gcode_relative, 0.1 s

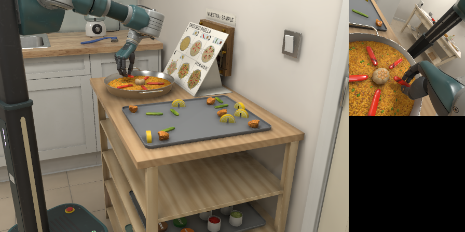R 430 -4 64, 0 0 -100, -99 -16 0, 12, tips 15 34 124, 24 61 125, 7 61 125, -10 41 59, -22 41 54. Base. Camera -541 -1327 519, 64 66 -38, 72 -69 1

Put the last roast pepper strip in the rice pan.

G91 G1 X0.0 Y0.5 Z-6.1 A0.0 B0.0 C0.0 S0.0
